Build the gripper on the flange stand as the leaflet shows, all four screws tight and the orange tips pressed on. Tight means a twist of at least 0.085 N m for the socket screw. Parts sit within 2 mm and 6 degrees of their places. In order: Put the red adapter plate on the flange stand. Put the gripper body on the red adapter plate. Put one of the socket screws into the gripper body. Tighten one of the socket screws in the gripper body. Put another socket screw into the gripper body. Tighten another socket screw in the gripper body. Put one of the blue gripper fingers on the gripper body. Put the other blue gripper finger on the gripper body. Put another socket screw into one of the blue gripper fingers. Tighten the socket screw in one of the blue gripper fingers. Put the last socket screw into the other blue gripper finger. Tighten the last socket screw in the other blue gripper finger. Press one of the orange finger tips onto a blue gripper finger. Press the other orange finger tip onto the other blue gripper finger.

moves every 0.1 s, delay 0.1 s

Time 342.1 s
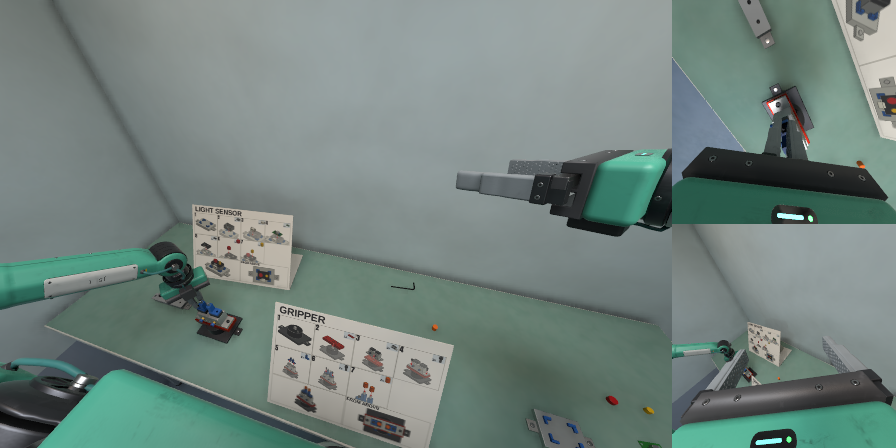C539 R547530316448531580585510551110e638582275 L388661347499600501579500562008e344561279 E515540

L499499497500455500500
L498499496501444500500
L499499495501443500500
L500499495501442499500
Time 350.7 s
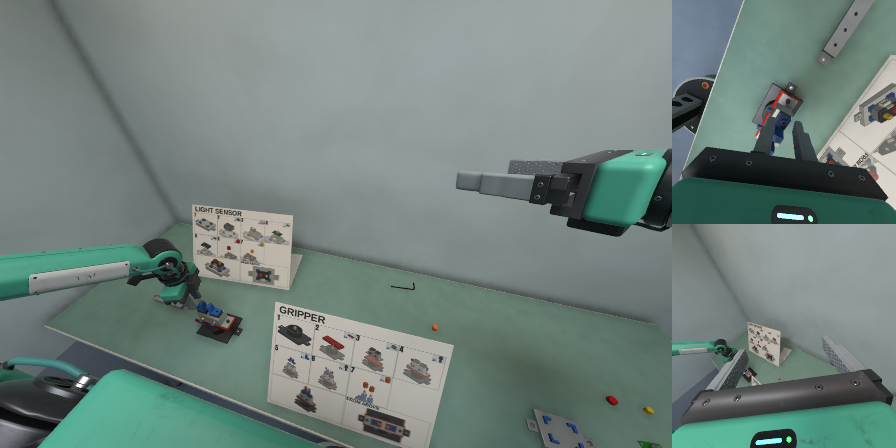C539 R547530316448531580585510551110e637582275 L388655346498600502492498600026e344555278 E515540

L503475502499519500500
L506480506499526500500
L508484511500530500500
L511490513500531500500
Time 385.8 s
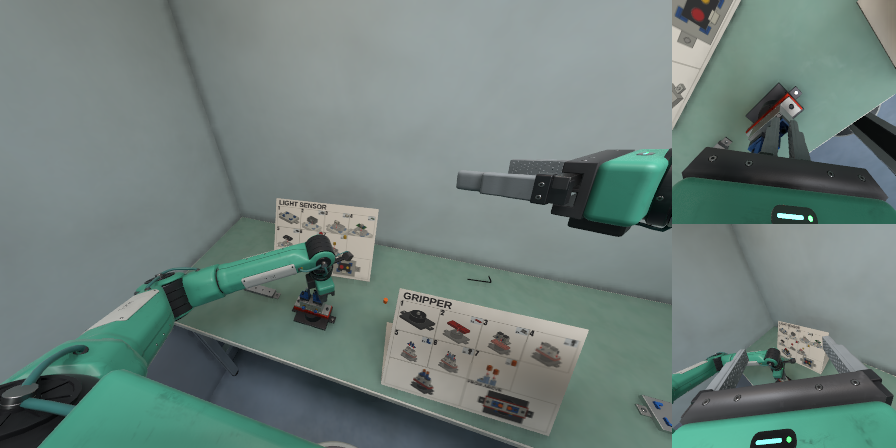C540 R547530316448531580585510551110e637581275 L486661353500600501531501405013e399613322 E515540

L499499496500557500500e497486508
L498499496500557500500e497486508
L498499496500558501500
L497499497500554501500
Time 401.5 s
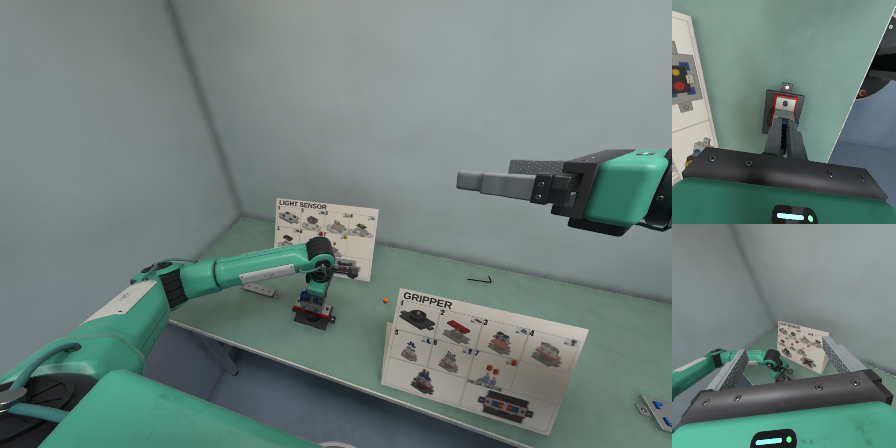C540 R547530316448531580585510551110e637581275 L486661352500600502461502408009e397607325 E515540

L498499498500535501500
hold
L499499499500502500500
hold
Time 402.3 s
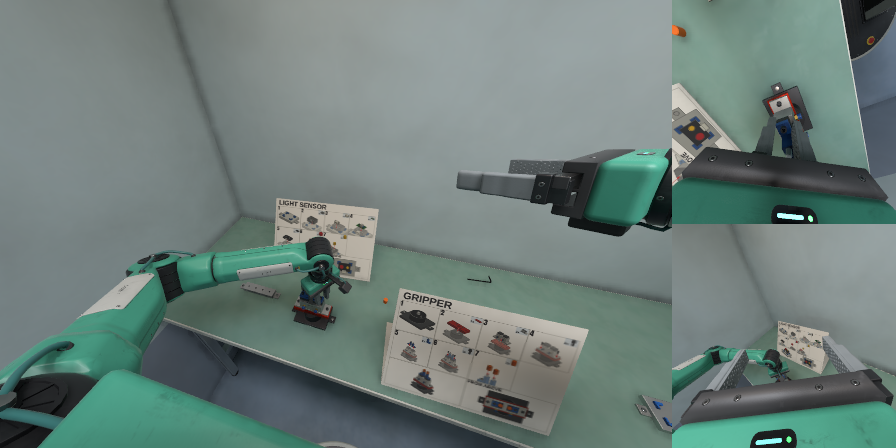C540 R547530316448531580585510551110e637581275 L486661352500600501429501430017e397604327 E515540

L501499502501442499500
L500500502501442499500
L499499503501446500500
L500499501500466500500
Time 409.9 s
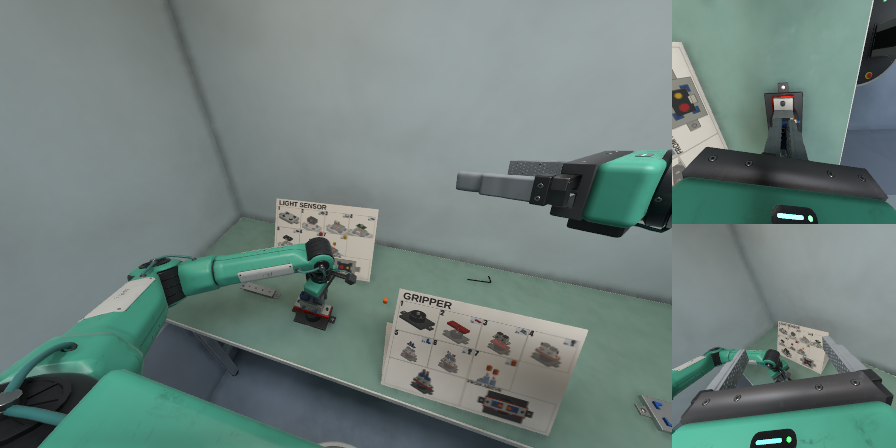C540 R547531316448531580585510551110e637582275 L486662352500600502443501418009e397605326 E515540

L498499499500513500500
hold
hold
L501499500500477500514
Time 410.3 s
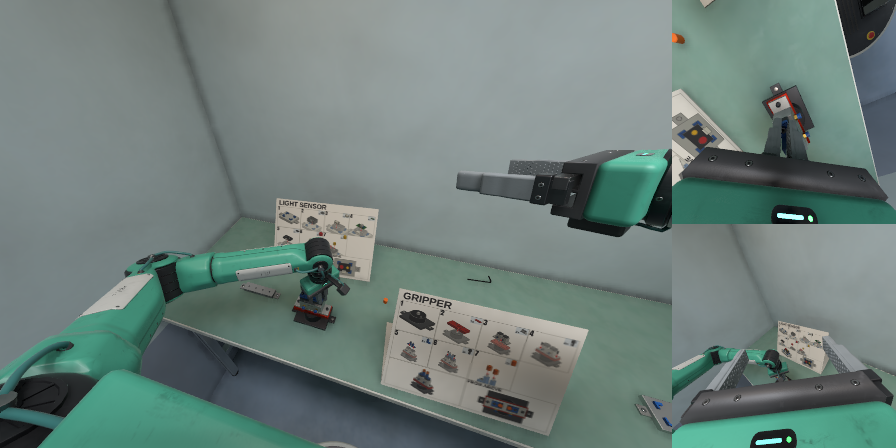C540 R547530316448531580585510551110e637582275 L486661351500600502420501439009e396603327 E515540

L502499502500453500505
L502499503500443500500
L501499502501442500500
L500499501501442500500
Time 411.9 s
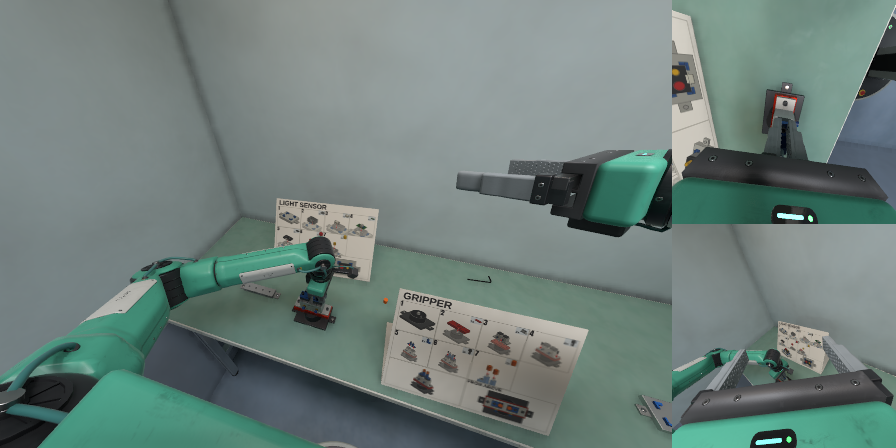C540 R547530316448531580585510551110e637582275 L486661352500600502461501408009e397606326 E515540

L498499498500534501500
L499499499500513501500
hold
hold
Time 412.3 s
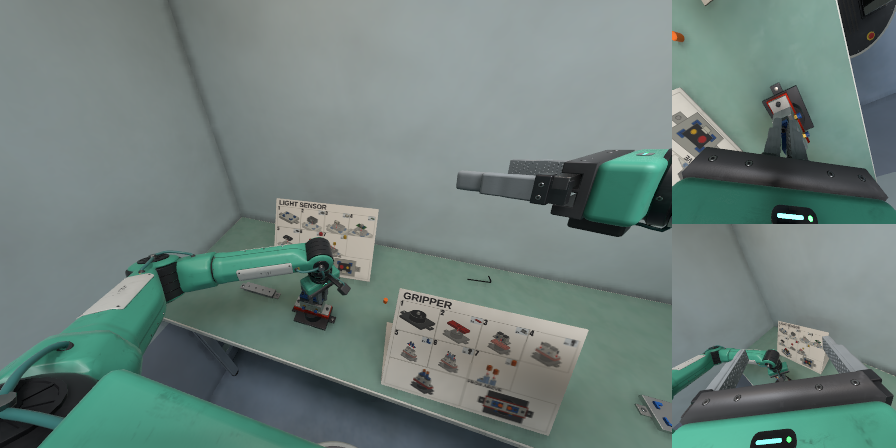C540 R547530316448531580585510551110e637581275 L486661352500600502421501439009e396603327 E515540

L501499500500477500514
L501499501500453499505
L501499502500443499500
L501499502501442500500
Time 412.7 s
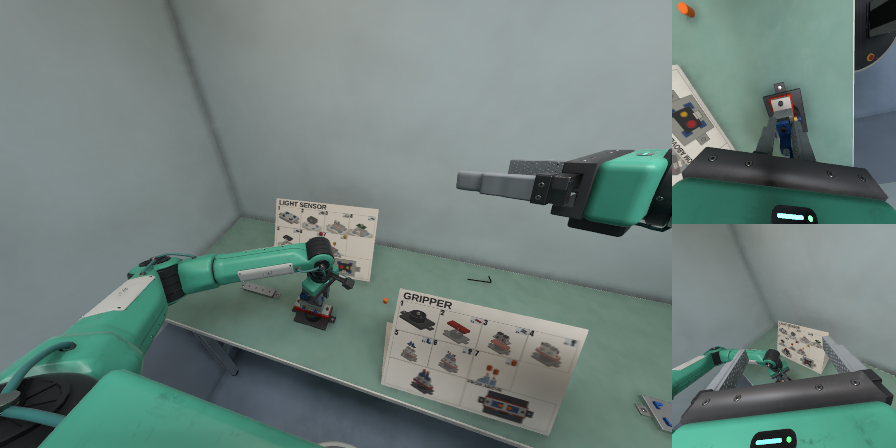C540 R547530316448531580585510551110e637581275 L486661352500600501444501417015e397605326 E515540

L501499502501442500500
L500500502501446500500
L499500501500466500500
L500499500500487500500
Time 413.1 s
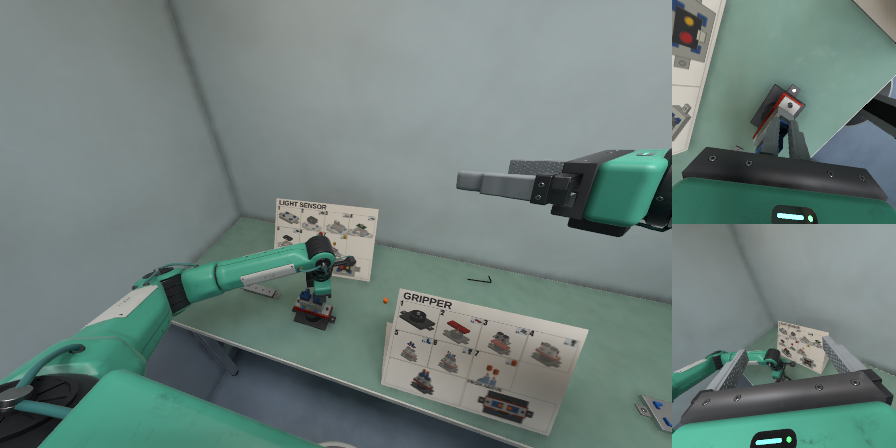C540 R547530316448531580585510551110e637581275 L486661353500600501523501403014e399611323 E515540

hold
hold
L500499497500524500486
L500499496500547500500
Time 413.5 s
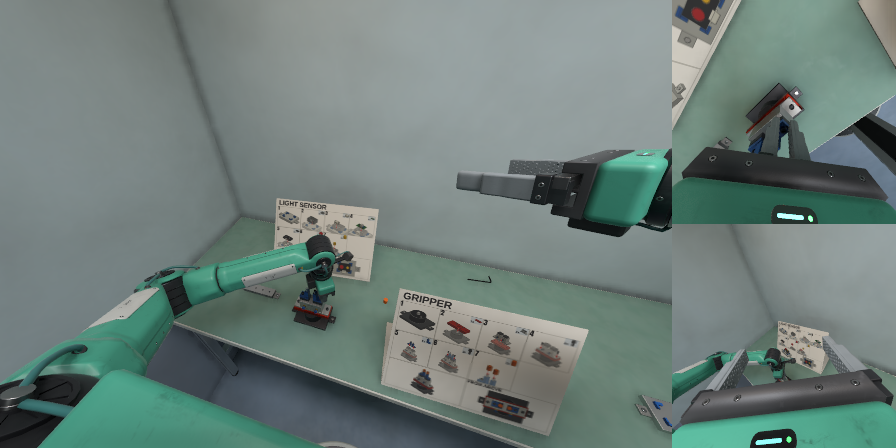C540 R547530316448531580585510551110e637581275 L486661354499600501534501406014e399612322 E515540

L499499496500557500500
L498499496500558500500
L497499496500558501500
L497499497500554501500e498488506
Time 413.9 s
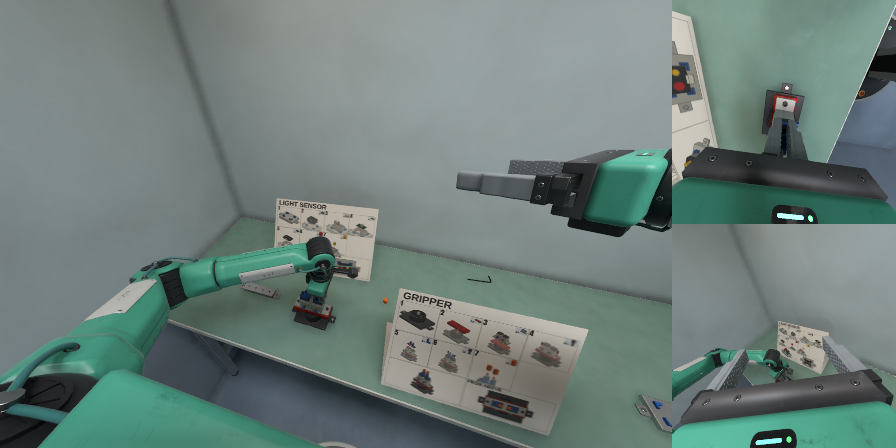C539 R547530316448531580585510551110e637582275 L487661352500600502461501408009e397606326 E515540

L498499498500535501500
L500499499500498500500
hold
hold
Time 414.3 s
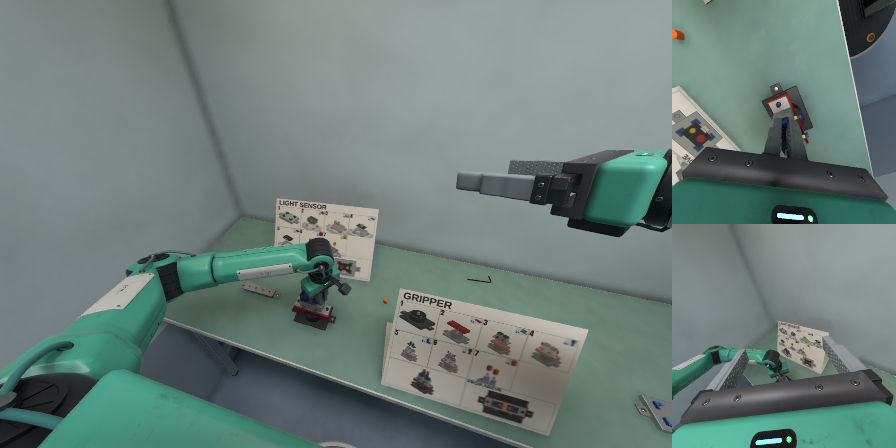C540 R547530316448531580585510551110e637582275 L486661352500600502426501433009e396604327 E515540

hold
hold
L500499499500500500515
L500499499500500500505
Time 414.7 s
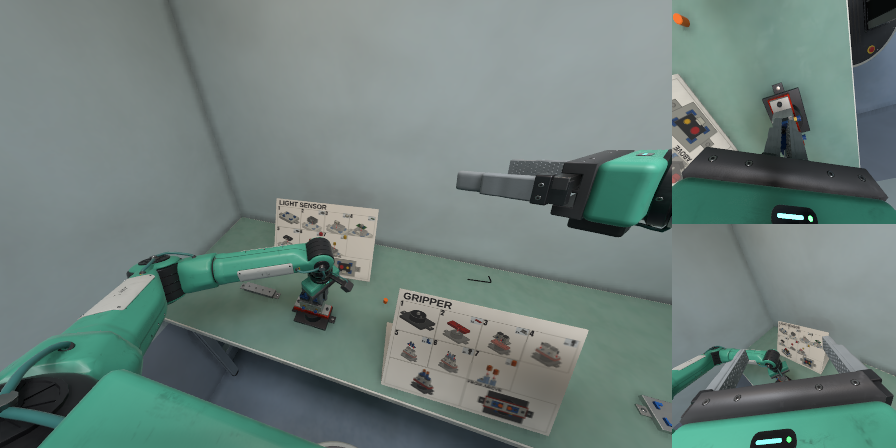C540 R547530316448531580585510551110e637582275 L486661351500600501430501429010e397604327 E515540

hold
hold
hold
L500499500501485500500
L500499501501465499500
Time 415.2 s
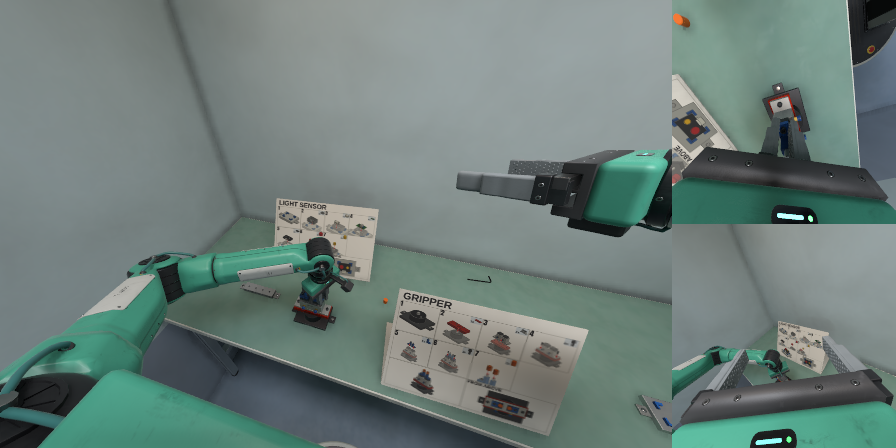C540 R547530316448531580585510551110e637582275 L486661351500600501430501429013e397604327 E515540

L501500501500453499500
L501500501500451499500
L500499501500464500500
L500499501500484500500
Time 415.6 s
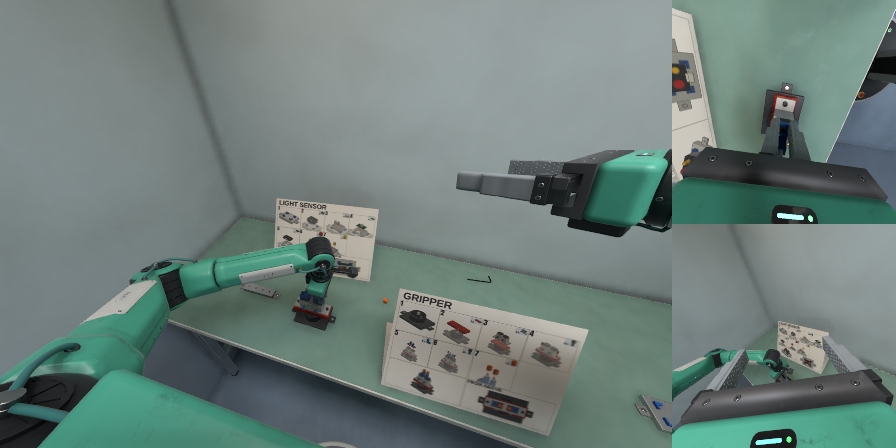C540 R547530316448531580585510551110e637582275 L487661352500600501482501402013e398608324 E515540

hold
L499499498501500500500
L499499498
hold
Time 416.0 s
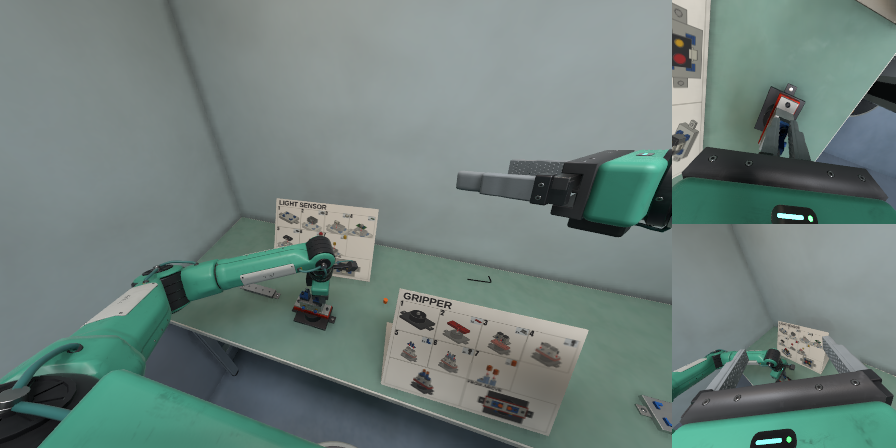C540 R547530316448531580585510551110e637582275 L487661353500600502496502400013e398609324 E515540

L500499499500500500486
L500499499500507500500
L499499498500516500500
L499499498500522500500
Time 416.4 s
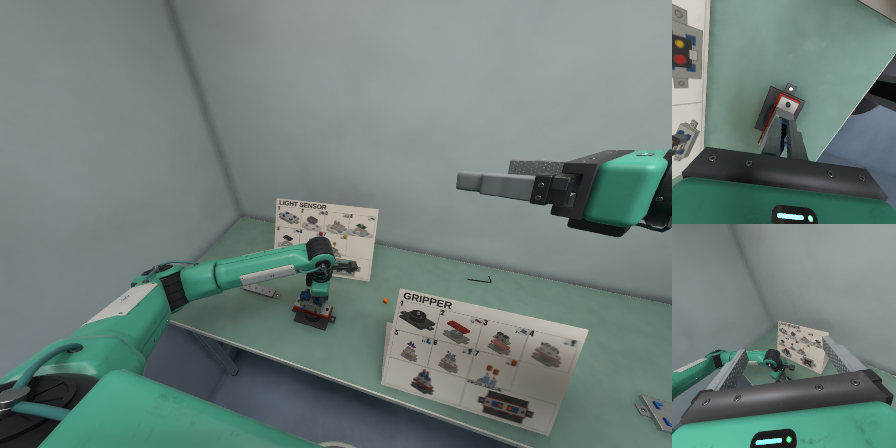C540 R547530316448531580585510551110e637582275 L487661353500600502493502400009e398609324 E515540

L499499498500524500500
L499499498500520500500
L499499499500513500500
L500499499500509501500
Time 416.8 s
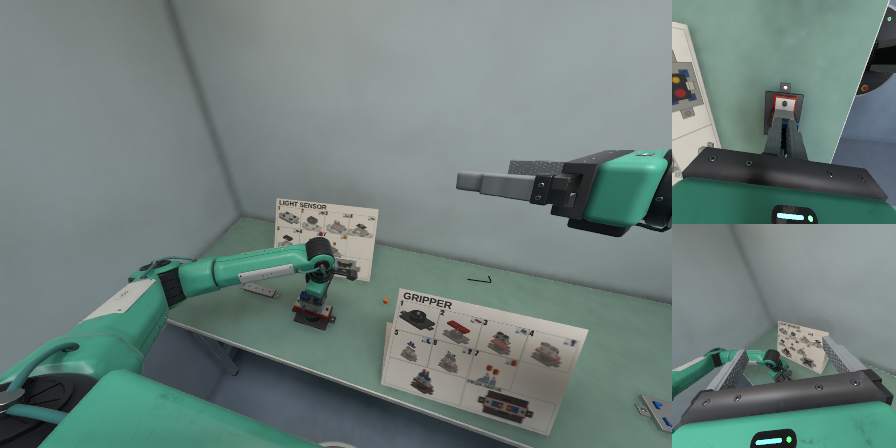C540 R547530316448531580585510551110e637582275 L486661352500600502462502407008e397607325 E515540

L500499499500508501500
L500499499500508500500
L500499499500508499500
L500499499500508500500
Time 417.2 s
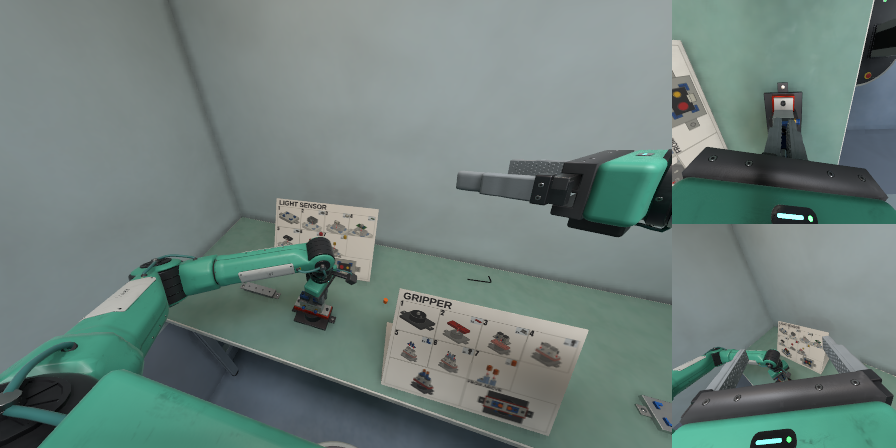C540 R547530316448531580585510551110e637582275 L486661352499600501451501413008e397606326 E515540

L499499499500508500500
L499499499500508500500
L500499499501508500500
L500499499501509500500
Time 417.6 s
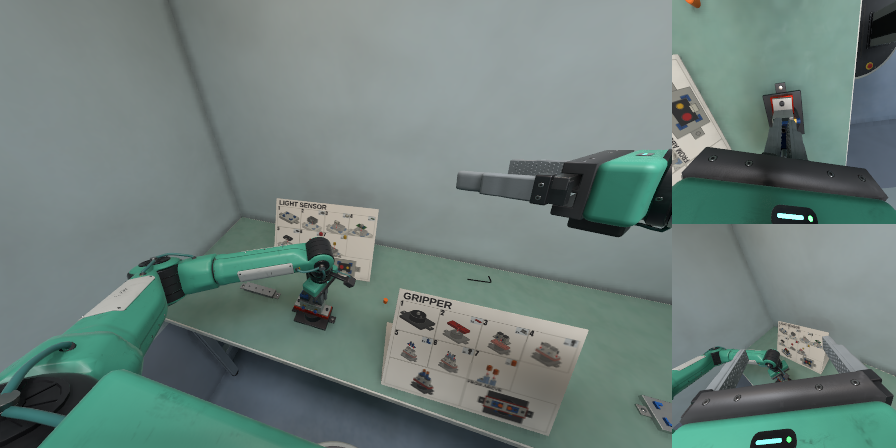C540 R547530316448531580585510551110e637582275 L486661352500600501442501419008e397605326 E515540

L500499499500498500500
hold
hold
hold
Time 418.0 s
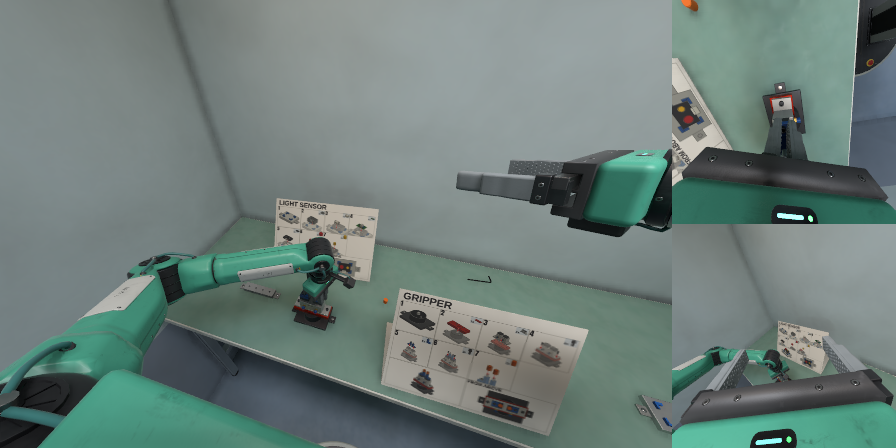C540 R547530316448531580585510551110e637582275 L486661352499600501441501420008e397604326 E515540

hold
L499499499500500500515
L499499499500500500505
hold
L500499499
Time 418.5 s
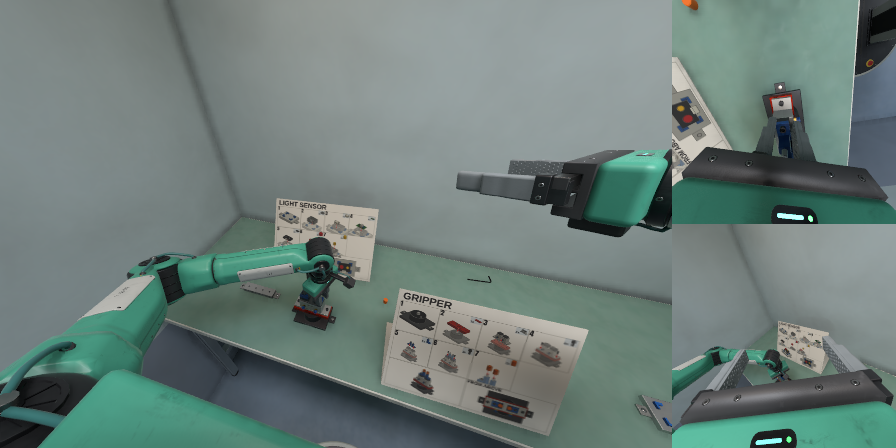C540 R547530316448531580585510551110e637582275 L486661352499600501441501420019e397604326 E515540

L500499499500495500500
L501499501500480500500
L501500502500466499500
L500500501500460499500
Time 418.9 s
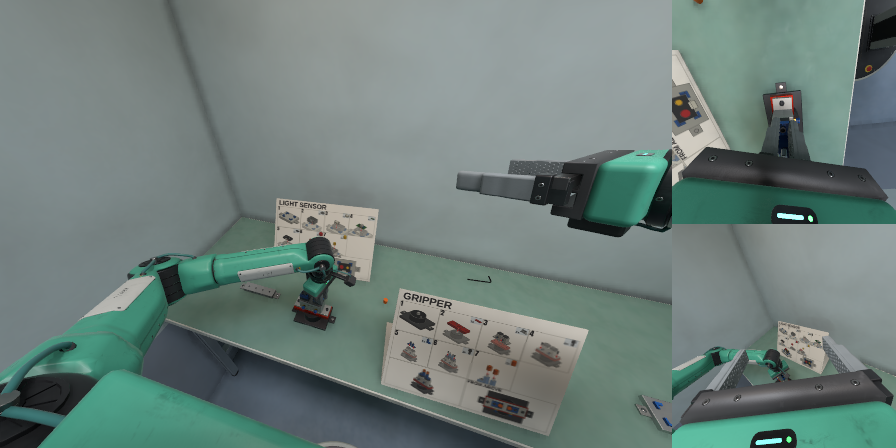C540 R547530316448531580585510551110e637582275 L486661352499600501451501413013e397605326 E515540

L500499500501465500500
L500499499501479500500
hold
hold
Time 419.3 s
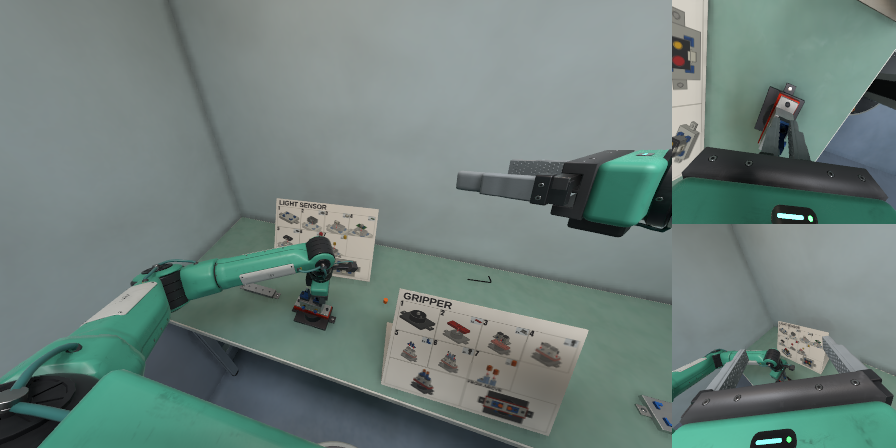C540 R547530316448531580585510551110e637582275 L487661352500600501495501400013e398609324 E515540

L499499499500510500487
L499499498500520501500
L499499498500524501500
L500499498500524500500
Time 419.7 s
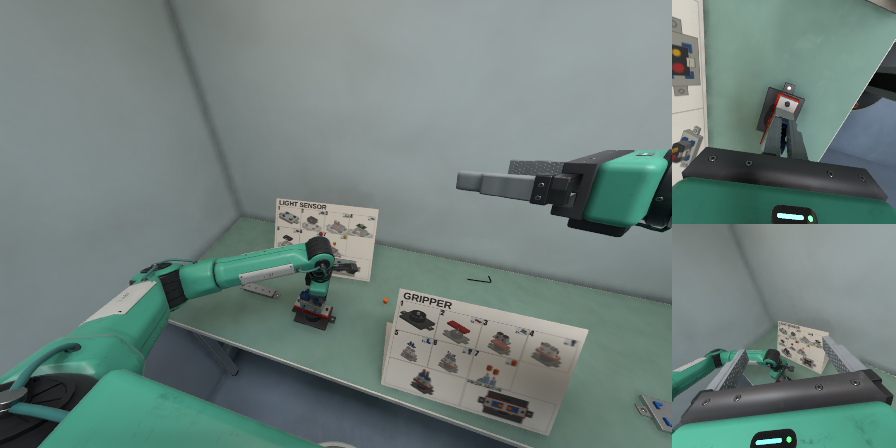C540 R547530316448531580585510551110e637582275 L486661352500600501483501401009e397608325 E515540

L499499498499524500500
L499499498499523500500
L499499499500518500500
L500499499501512500500
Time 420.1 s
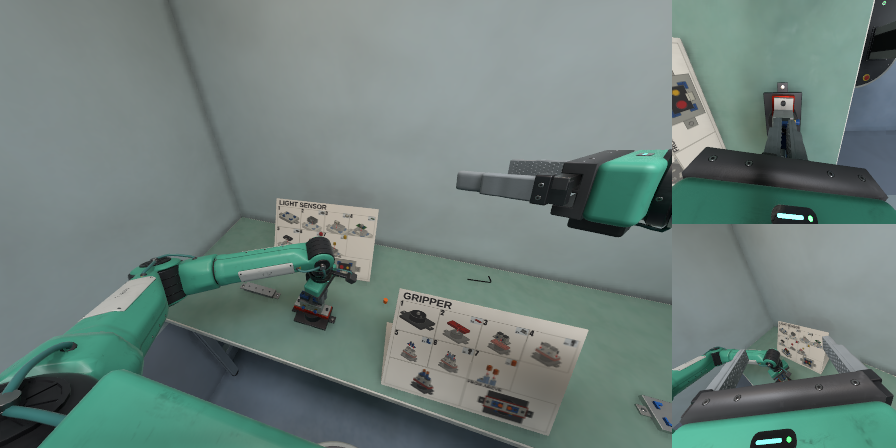C540 R547530316448531580585510551110e637582275 L486661352499600501451500413008e397605326 E515540

L500499499500509500500
L500499499500499500500
hold
hold
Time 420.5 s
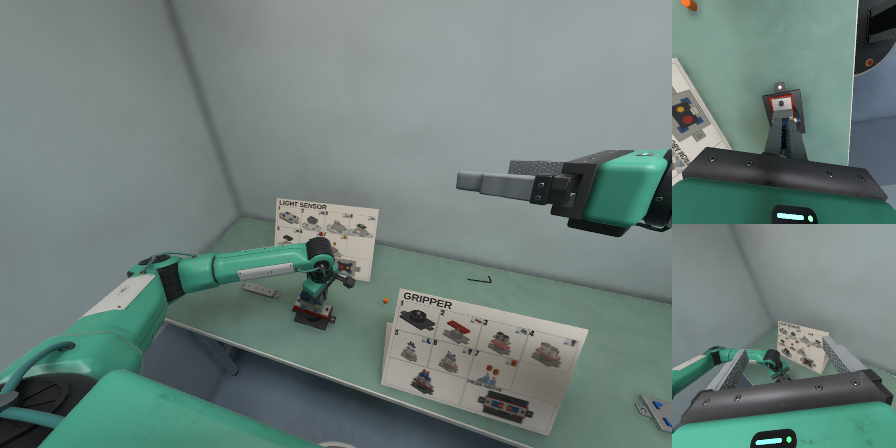C540 R547530316448531580585510551110e637582275 L486661352499600501442500419008e397604327 E515540

hold
hold
L500499499500500500514
L500499499500500500505
hold
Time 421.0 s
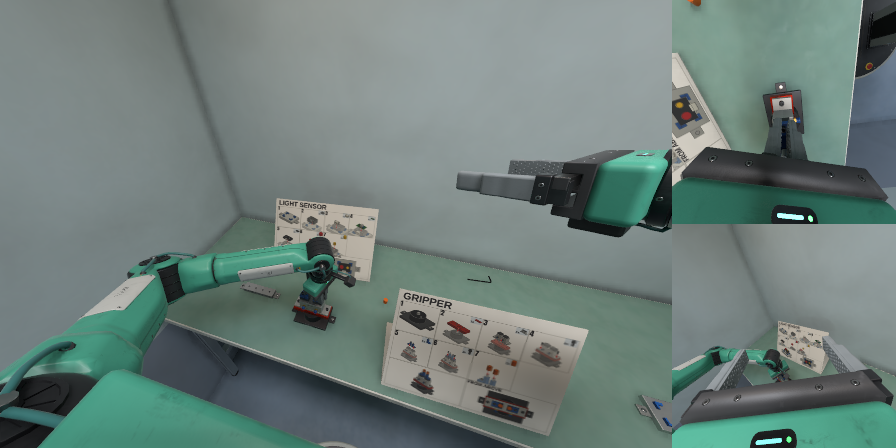C540 R547530316448531580585510551110e637582275 L486661352499600501443500418018e397604327 E515540

hold
L499499499500499500500
L500499500500488500500
L500499501500473500500
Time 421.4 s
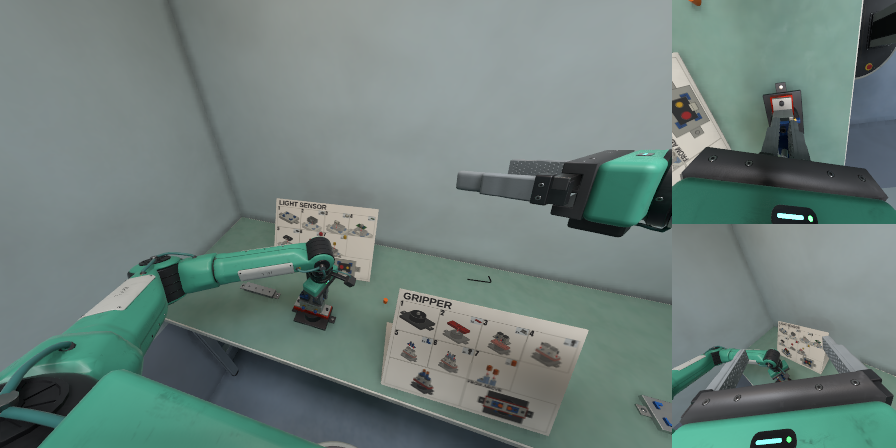C540 R547530316448531580585510551110e637582275 L486661352499600501445500416013e397604327 E515540

L501500501501464500500
L500500501501463500500
L500499500501474500500
L500499499500489500500
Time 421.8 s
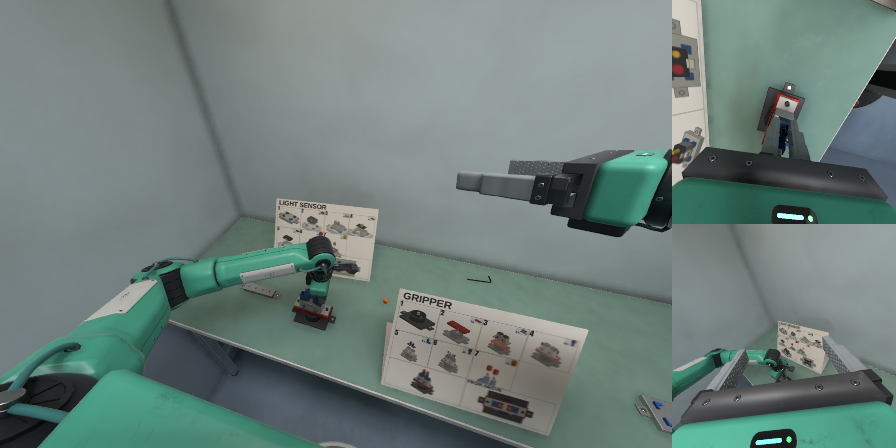C540 R547530316448531580585510551110e637582275 L486661353499600501491501400013e398608325 E515540

hold
L499499500
hold
hold
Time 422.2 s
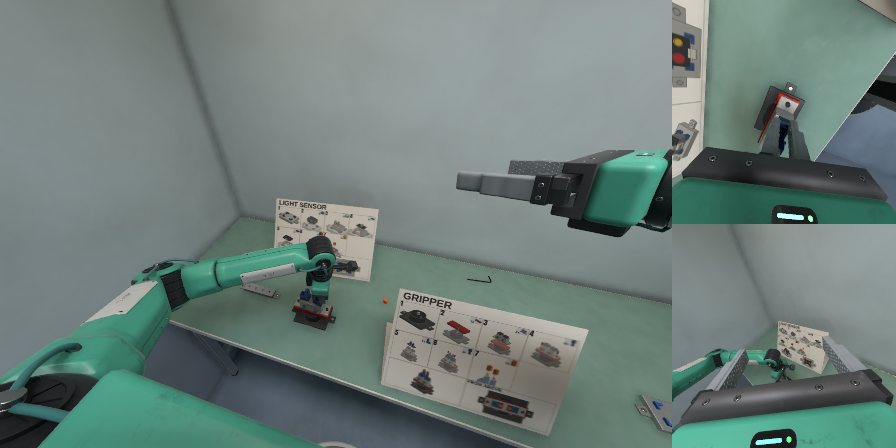C540 R547530316448531580585510551110e637582275 L486661353499600501496501400013e398608325 E515540

L500499498500509500487
L500499498500519500500
L499499498500524500500
L499499498500524500500
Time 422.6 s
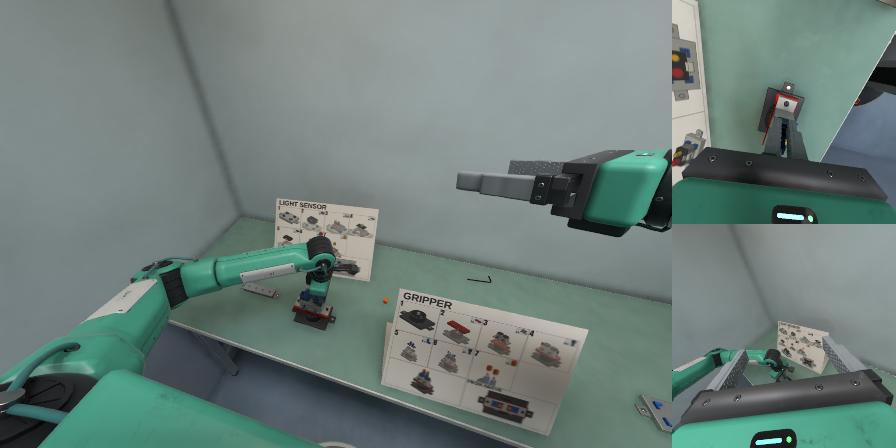C540 R547530316448531580585510551110e637582275 L486661352499600501478501402009e398607325 E515540

L499499498500524500500
L499499498500523500500
L499499498500518500500
L499499498500512500500
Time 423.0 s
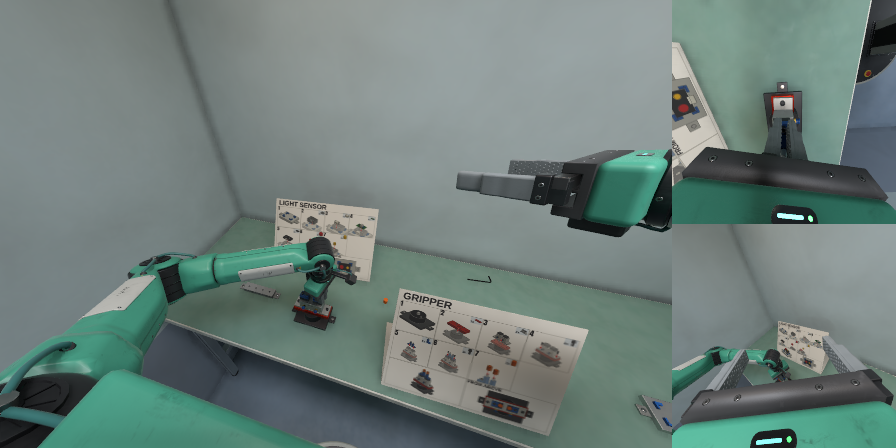C540 R547530316448531580585510551110e637582275 L486661352499600501448501415008e397604327 E515540

L500499499500509500500
L500499499500508500500
L500499499500500500500
hold
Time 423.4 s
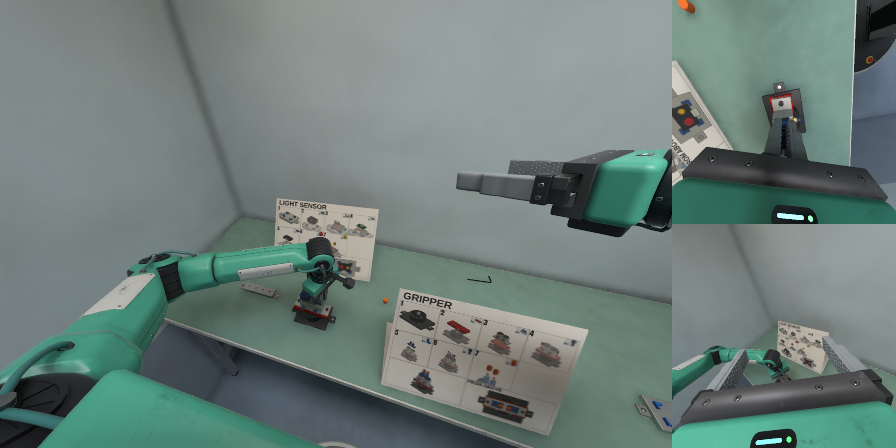C540 R547530316448531580585510551110e637582275 L486661352499600501438500422008e397603327 E515540

hold
hold
hold
L499499499500500500514
L499499499500500500505
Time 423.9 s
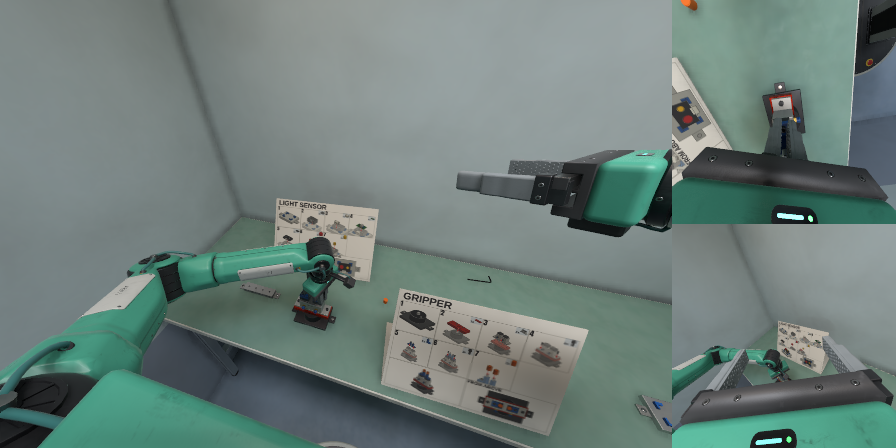C540 R547530316448531580585510551110e637582275 L486661352499600501440500420010e397604327 E515540

hold
hold
L500499499500499500500
L501499500500488500500
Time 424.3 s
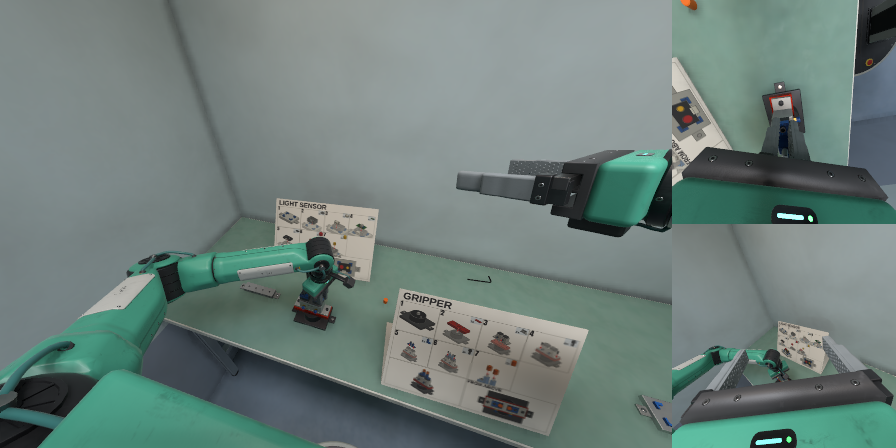C540 R547530316448531580585510551110e637582275 L486661352499600501440500420013e397604327 E515540

L501500500501472500500
L501500501501462500500
L501499501501459500500
L500499501500471500500
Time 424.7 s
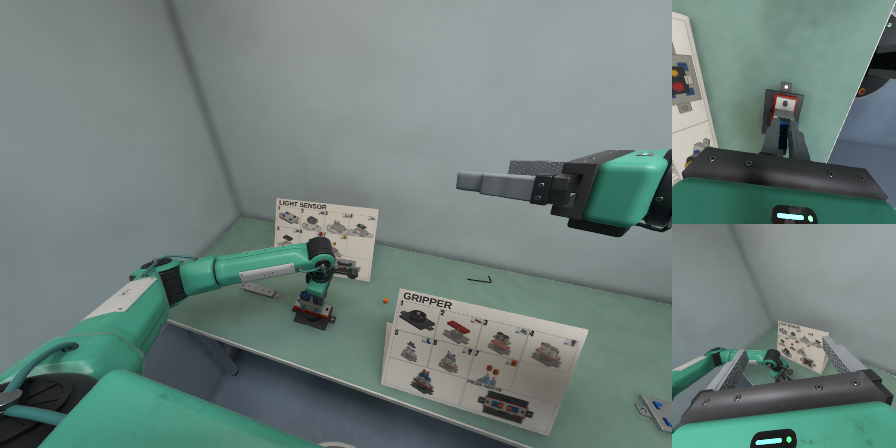C540 R547530316448531580585510551110e637582275 L486661352499600501478501403013e398606326 E515540

L500499500500487500500
hold
hold
L499499498500510500487
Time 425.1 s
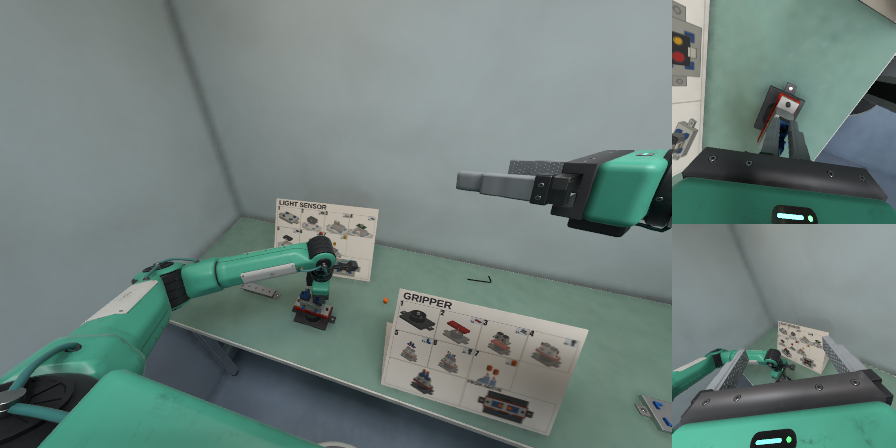C540 R547530316448531580585510551110e637582275 L487661353499600501497501400013e398608325 E515540

L499499498500520500500
L499499498500524500500
L499499498500524500500
L499499498500524500500
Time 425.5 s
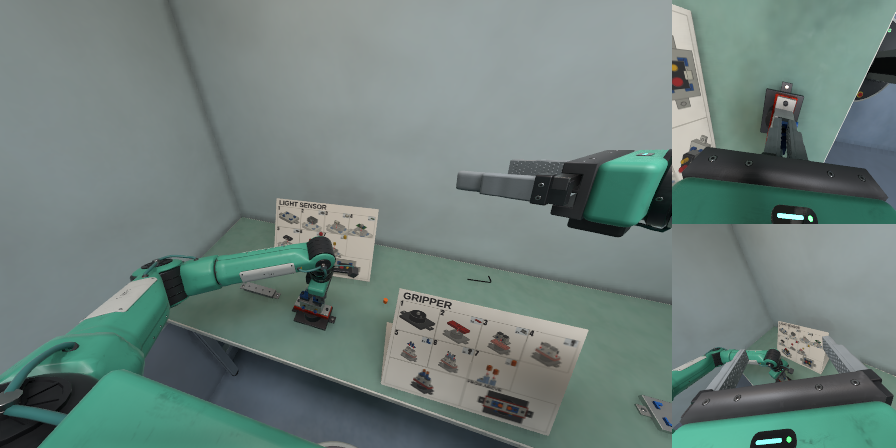C540 R547530316448531580585510551110e637582275 L486661352499600501470501404009e398606326 E515540

L499499498500523500500
L499499498500517500500
L499499499500512500500
L500499499500509500500
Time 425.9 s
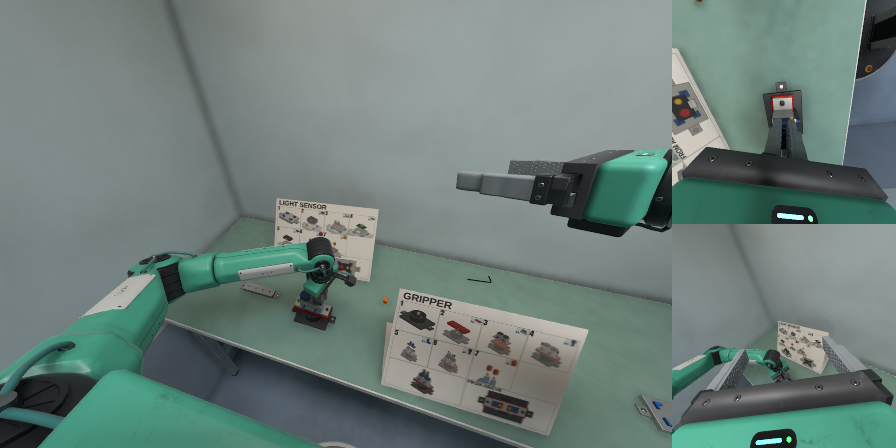C540 R547530316448531580585510551110e637582275 L486661352499600501445500417008e397604327 E515540

L500499499500508500500
L500499499500498500500
hold
hold
